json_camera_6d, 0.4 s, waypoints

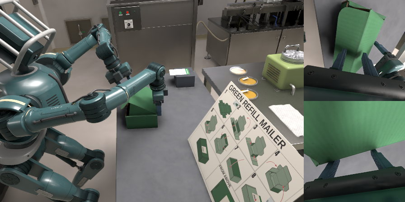R 32 25 1026, 7 71 70, -4 -70 72, 83. L -104 -53 1015, 46 76 45, 89 -41 -22, 41. Base. Camera 648, -5 -83 -55
{"right": {"position": [0.032, 0.025, 1.026], "rotation": [-0.997, 0.080, 0.024, -0.038, -0.697, 0.716], "gripper": 0.083}, "left": {"position": [-0.104, -0.053, 1.015], "rotation": [-0.017, -0.502, 0.865, 0.887, -0.407, -0.219], "gripper": 0.041}, "base": [0.000, 0.000, 0.000]}

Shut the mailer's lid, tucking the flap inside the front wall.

{"right": {"position": [0.028, 0.027, 1.029], "rotation": [-0.997, 0.076, 0.004, -0.050, -0.693, 0.719], "gripper": 0.082}, "left": {"position": [-0.091, -0.039, 1.025], "rotation": [-0.017, -0.500, 0.866, 0.850, -0.463, -0.251], "gripper": 0.040}, "base": [0.000, 0.000, 0.000]}
